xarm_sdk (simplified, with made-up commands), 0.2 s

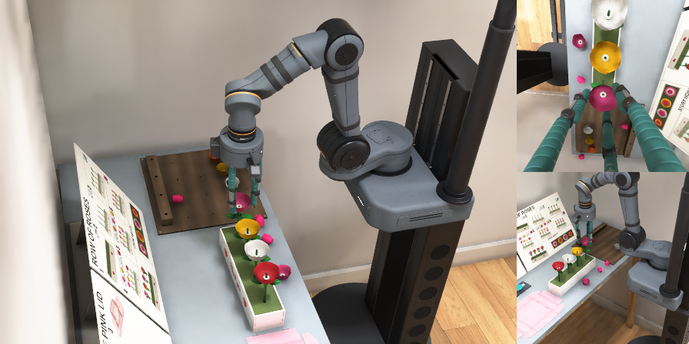R 465 69 173, -1 -1 -100, 67 74 -1, 52. Base. Camera 821 1331 1332, -23 -74 -63, -96 27 5
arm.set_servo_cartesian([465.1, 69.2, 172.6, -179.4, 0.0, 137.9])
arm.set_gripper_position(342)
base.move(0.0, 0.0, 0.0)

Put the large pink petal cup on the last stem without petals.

arm.set_servo_cartesian([466.1, 69.2, 167.6, -179.5, 0.1, 137.9])
arm.set_gripper_position(311)
base.move(0.0, 0.1, 0.0)
